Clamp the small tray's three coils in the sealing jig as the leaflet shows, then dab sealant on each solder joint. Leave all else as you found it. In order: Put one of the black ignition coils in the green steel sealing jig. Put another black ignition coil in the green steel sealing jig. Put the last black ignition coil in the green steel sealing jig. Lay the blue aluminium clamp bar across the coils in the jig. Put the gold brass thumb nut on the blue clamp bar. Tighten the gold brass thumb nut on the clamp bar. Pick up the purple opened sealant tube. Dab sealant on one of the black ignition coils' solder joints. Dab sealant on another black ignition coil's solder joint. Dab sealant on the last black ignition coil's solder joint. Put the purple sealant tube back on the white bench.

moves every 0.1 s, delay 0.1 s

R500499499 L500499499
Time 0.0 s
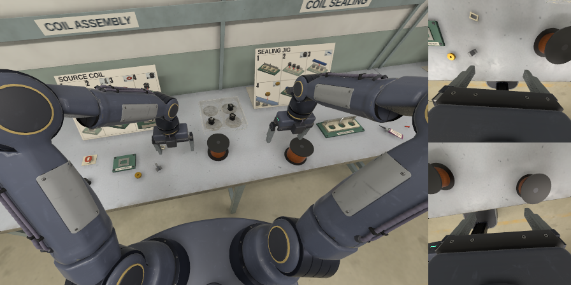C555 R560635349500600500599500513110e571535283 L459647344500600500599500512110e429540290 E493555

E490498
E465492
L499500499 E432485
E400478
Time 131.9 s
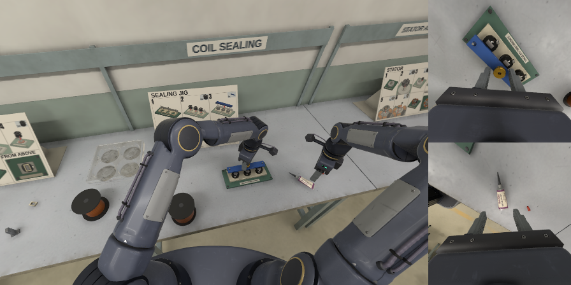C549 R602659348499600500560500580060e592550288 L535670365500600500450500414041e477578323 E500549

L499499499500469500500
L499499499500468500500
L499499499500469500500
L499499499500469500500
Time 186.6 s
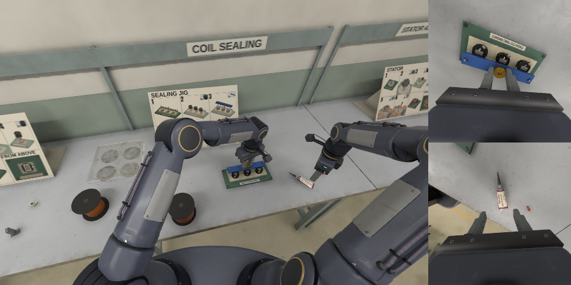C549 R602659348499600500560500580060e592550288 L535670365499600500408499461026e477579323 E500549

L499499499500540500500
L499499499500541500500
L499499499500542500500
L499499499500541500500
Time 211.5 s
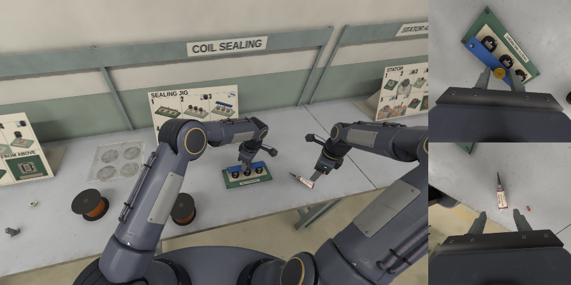C549 R602659348499600500560500580060e592550288 L535670365499600500446499416041e480577321 E500549

L499499499500468500500
L499499499500469500500
L499499499500469500500
L499499499500468500500
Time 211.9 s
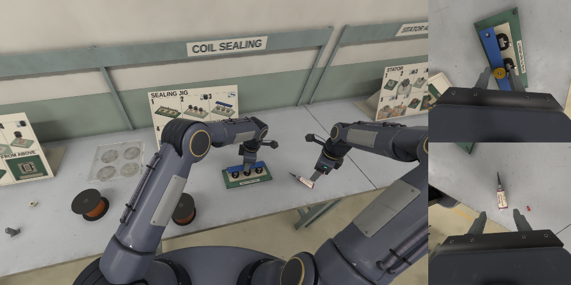C549 R601659348499600500560500580060e592550288 L535670365499600499490499401041e483576319 E500549

L499500499500468500500
L499499499500469500500
L499499499500469500500
L499499499500469500500
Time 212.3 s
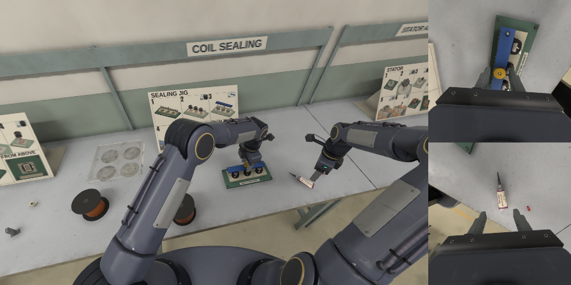C549 R602659348499600500560500580060e592550288 L535671366499600499536499407041e485575318 E500549

L499499498500469500500
L499499498501469500500
L500499499501472499500
L499499499500484499500
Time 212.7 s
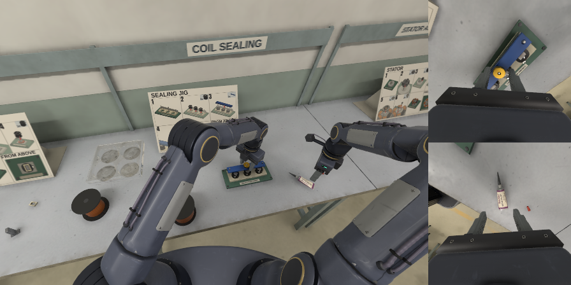C549 R602659348499600500560500580060e592550288 L535670365500600499574499433041e488574315 E500549

L499499499
L499499499
hold
hold
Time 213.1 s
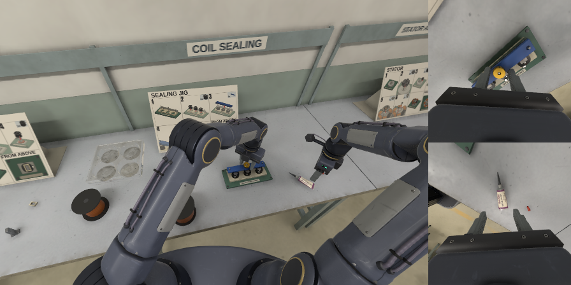C549 R602659348499600500560500580060e592550288 L535670365501600499583499444041e488574315 E500549

hold
L499499500
hold
hold
L499499499500500500496
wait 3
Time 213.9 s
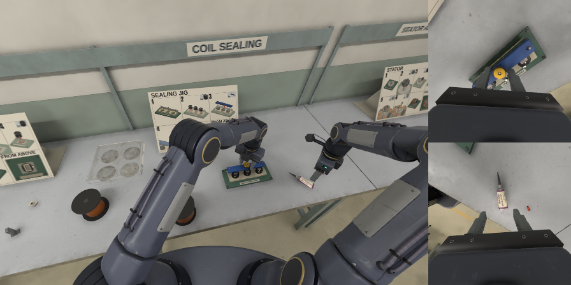C549 R602659348499600500560500580060e592550288 L535670366501600499583499444041e488574315 E500549

L499500499500500500496
hold
L499499499500500500496
hold
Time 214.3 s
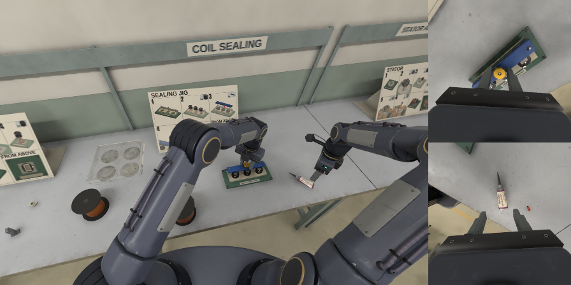C549 R602659348499600500560500580060e592550288 L535671366501600499583499444033e488574315 E500549

L499499499500500500496
hold
L499499499500500500496
hold
L499499499501500500496
hold
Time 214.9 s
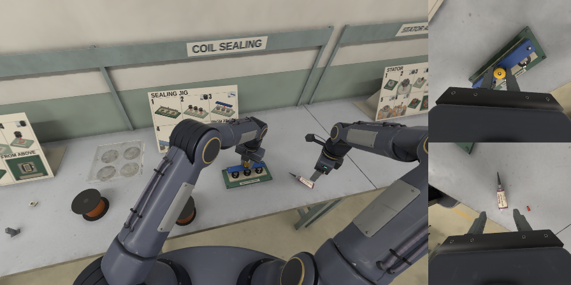C549 R601659348499600500560500580060e592550288 L535670366500600498583499444026e488574315 E500549

L499499499500500500500
hold
hold
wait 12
L499499499500505500500
